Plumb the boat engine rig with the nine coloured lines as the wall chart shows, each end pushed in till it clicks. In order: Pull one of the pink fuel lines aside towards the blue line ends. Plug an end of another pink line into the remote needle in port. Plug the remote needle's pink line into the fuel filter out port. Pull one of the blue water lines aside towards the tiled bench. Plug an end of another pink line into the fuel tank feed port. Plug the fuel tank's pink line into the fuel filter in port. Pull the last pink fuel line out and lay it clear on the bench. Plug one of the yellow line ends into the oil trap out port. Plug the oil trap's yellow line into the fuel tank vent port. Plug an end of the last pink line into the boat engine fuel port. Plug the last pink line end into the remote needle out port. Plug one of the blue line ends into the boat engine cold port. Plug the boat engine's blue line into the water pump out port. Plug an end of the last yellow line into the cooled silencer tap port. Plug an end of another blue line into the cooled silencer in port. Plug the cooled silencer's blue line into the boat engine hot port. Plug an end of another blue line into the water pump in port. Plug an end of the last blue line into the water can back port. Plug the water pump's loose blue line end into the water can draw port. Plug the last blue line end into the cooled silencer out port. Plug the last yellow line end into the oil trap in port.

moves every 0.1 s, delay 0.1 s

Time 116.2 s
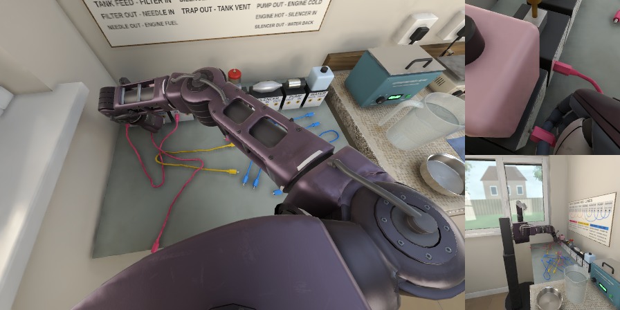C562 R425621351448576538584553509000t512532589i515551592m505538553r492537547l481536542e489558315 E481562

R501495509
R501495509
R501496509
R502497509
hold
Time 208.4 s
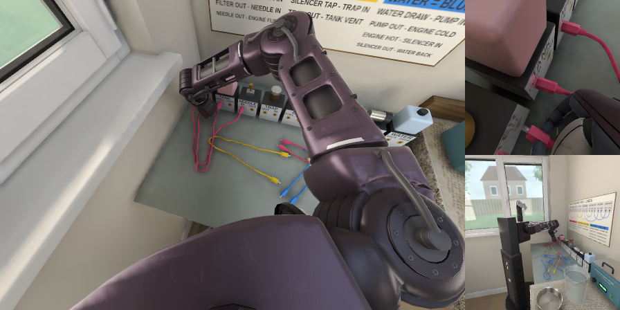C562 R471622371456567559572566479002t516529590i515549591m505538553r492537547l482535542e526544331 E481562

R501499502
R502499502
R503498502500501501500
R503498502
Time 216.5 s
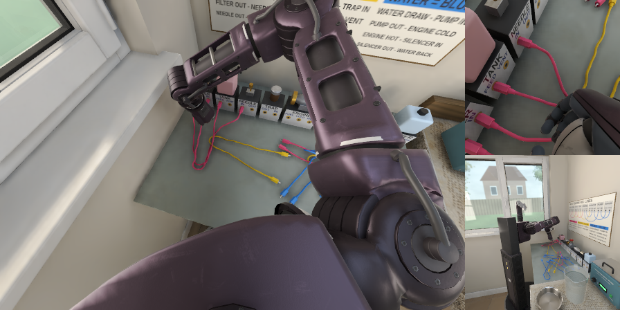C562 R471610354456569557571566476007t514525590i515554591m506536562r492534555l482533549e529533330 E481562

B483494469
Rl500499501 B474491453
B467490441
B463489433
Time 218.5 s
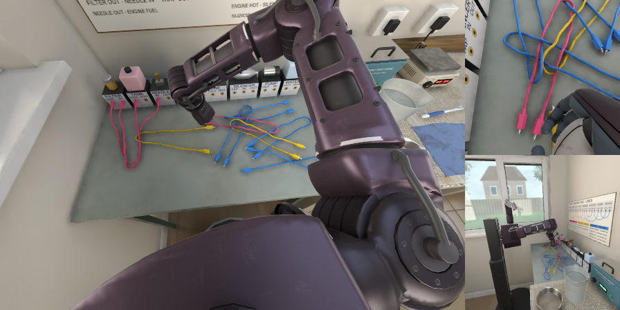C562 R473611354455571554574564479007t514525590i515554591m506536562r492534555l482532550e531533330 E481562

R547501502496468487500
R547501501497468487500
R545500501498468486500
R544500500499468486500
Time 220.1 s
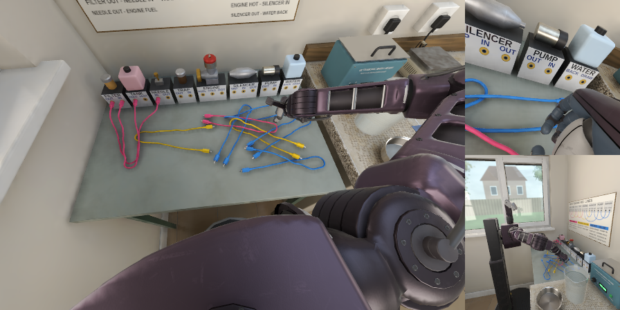C562 R540618355477597506529501596007t514525590i515554591m506536562r492534555l482532550e596546302 E481562

R500500500501498500500
R498500500500500500500
hold
R495504499500503500500t500501499i500498499
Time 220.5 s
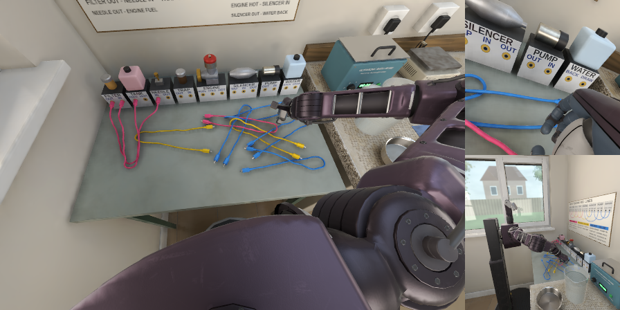C562 R541619355477597506527500596007t514525590i515554591m506536562r492534555l482532550e599547299 E481562

R487513499500507500500t501505498i501495498m500500499r500500498l501501498
R482519499500510500500t500502499i500498499m499500500r500500499l501500500
R484520499500509500500t501506498i501495498m500500499r500500498l500500499
R490518498500506500500t500498502i500502502m500500501r500500501l500500501e489517510
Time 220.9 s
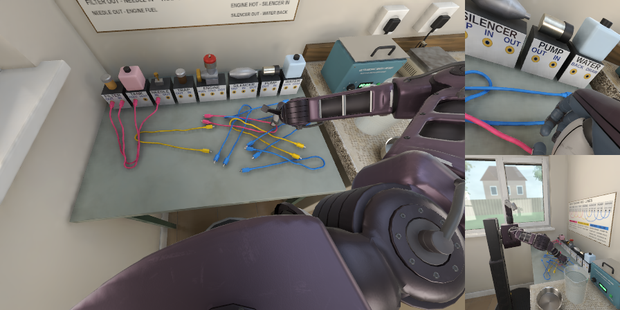C562 R536625354478597509537500593002t515529589i515550590m505536561r492534554l482533549e592548308 E481562

R496515498t500497502e496515503
R500511498
R499505500
Rt499497502
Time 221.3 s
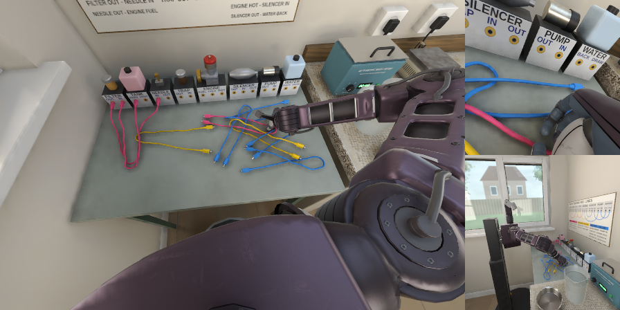C562 R535629354478597510539500592003t515528588i515552592m505536562r492534555l482533550e590553309 E481562

hold
R500503500t499496503
Rt499501503i500495500
Rt499502503
R500504500t499500502i500494500
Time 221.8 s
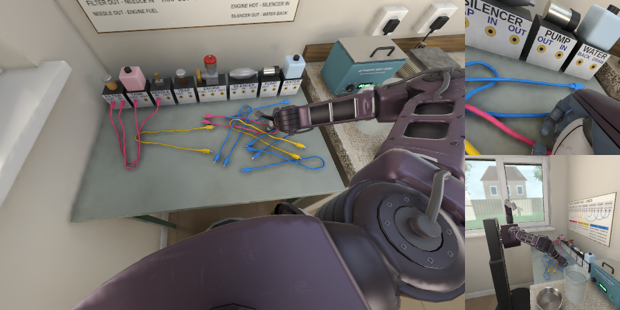C562 R535629354477597510539500592003t515528588i515551592m505536562r492534555l482533550e591553309 E481562

Rt500496502i501495500
Ri501495499
Ri501495498
Ri500495498
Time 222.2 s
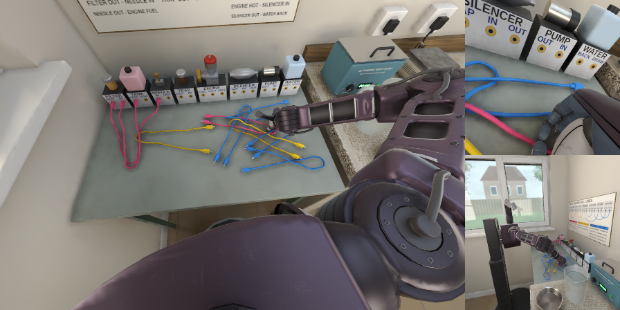C562 R535630354477597510539500592000t515528588i516543592m505536562r492534555l482533550e591553309 E481562

Ri499500500
Rt500504501i501496498m500500499r500500499l500500499
Rt499501503i500498500m500501500r500500501l501500500
Rt499501502i500497499r500500501l501500500
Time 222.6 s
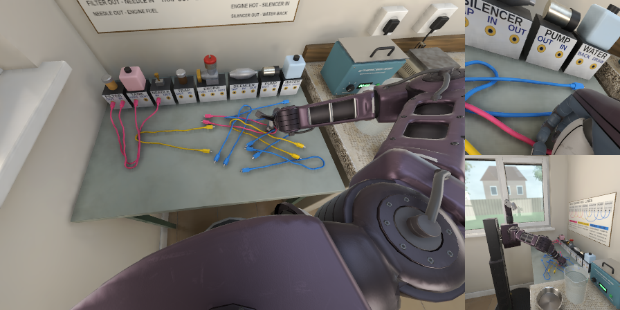C562 R535630354477597510539500592000t515528588i516541591m505536562r492534555l482533550e591553309 E481562

Rt500510497i502490493m500500499r500500498l500500499
Rt502518491i504483485m500500497l500500498
Rt502521488i505481482
Rm500500497r500500498l501500498
Rt502521488i505481481m500500497r500500498
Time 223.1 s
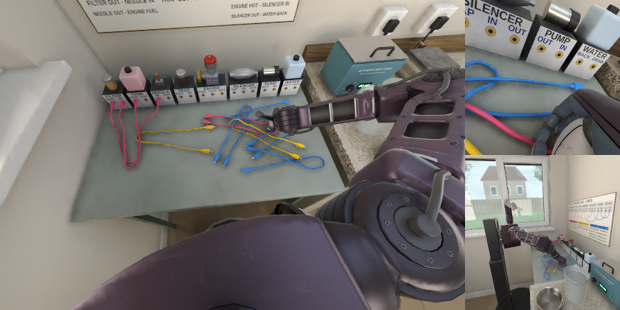C562 R535629354477597510539500592000t515530588i517539591m506537559r492534553l482533548e591553309 E481562

Rr500500498l500500498
R500500500m500500497r500500498l500500498
R500496500t503521487r500500498l500500498
R499488500t503521487m500500498r500500498l500500498
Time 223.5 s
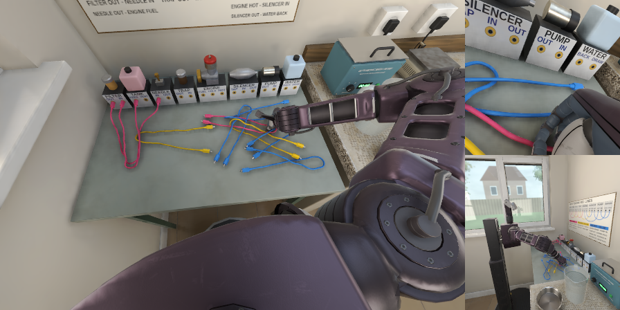C562 R535629354478597509539500592000t515531589i517539592m506537555r492533551l482533546e591553309 E481562

R499480500t503521486m500500498r500500498
R499473499m500501498r500501498l500501499
R499471499t503520486l500501499
R499479499
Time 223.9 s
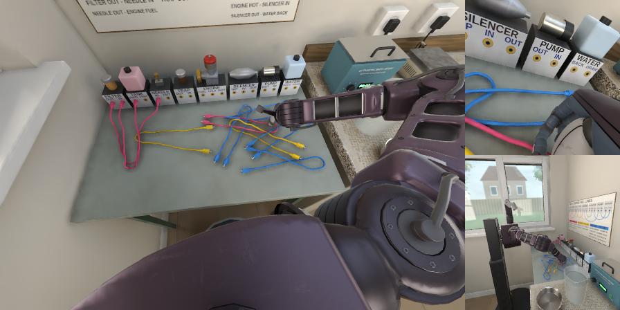C562 R535621354478597509539500592000t515533589i517538591m506538553r492534548l482534544e593550306 E481562

R499491500r499501499l500501499
Rt501513493i502491491m500500501r499501500l500501500
hold
Rt501512493i502492491r500501500
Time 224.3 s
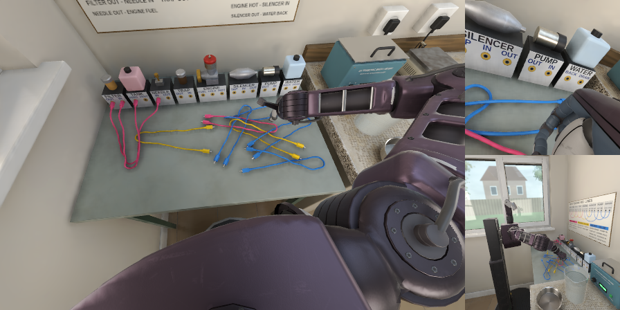C562 R535617354478597509539500592000t515533589i517538591m506538553r491535547l482535543e594549305 E481562

Rt501508495i502493494m500500498r500501498l500501498
Ri502493494
R499500500t500502498i501498497r500501498
Rt500497500i500502500m500501498
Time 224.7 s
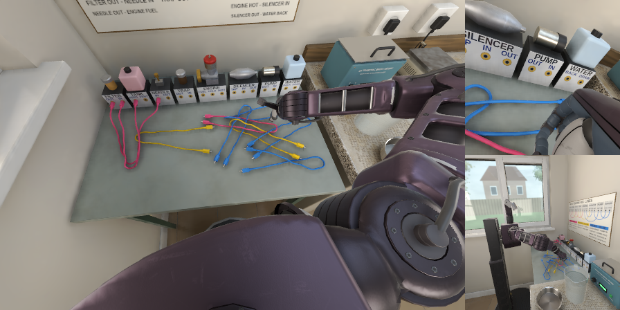C562 R535617354478597509539500592000t514533589i517541590m506538552r491536546l481536541e594549305 E481562

Ri500502500m500500501r500500501l500499501
Rm500499503r500499503l501499503
Rt501506497i501494496m500499505r500499504l501498503
Rt502515491i503487489l501499502
